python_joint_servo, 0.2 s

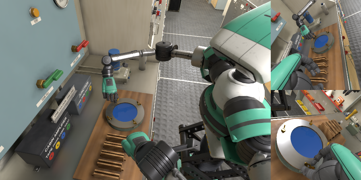R joints 86 31 -83 60 118 -84 -86, 553 -124 59, 0 0 -100, -36 93 0, 6, tips 40 32 123, 21 62 125, 6 43 74, -10 40 66, -21 39 59. L joints 83 93 -59 127 118 -71 -28, 364 254 220, 0 0 -100, -46 89 0, 25, tips 15 -27 124, 23 -67 126, 6 -68 125, -10 -40 66, -22 -39 59. Torso joints 259. Base. Camera 366 493 722, 8 -73 -68, -99 -14 4
right.servo_j([1.499, 0.541, -1.442, 1.045, 2.064, -1.458, -1.496])
right.gripper.move(0.006)
right.move_thumb(0.040, 0.032, 0.123)
right.move_index(0.021, 0.062, 0.125)
right.move_middle(0.006, 0.043, 0.074)
right.move_ring(-0.010, 0.040, 0.066)
right.move_little(-0.021, 0.039, 0.059)
left.servo_j([1.446, 1.624, -1.024, 2.215, 2.066, -1.236, -0.483])
left.gripper.move(0.025)
left.move_thumb(0.015, -0.027, 0.124)
left.move_index(0.023, -0.067, 0.126)
left.move_middle(0.006, -0.068, 0.125)
left.move_ring(-0.010, -0.040, 0.066)
left.move_little(-0.022, -0.039, 0.059)
torso.move(0.259)
base.move(0.000, 0.000, 0.000)

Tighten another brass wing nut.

right.servo_j([1.498, 0.541, -1.442, 1.045, 2.062, -1.457, -1.496])
right.gripper.move(0.003)
right.move_thumb(0.039, 0.035, 0.123)
right.move_index(0.021, 0.059, 0.125)
right.move_middle(0.006, 0.044, 0.074)
left.move_index(0.024, -0.067, 0.125)
left.move_ring(-0.010, -0.041, 0.065)
left.move_little(-0.021, -0.039, 0.059)
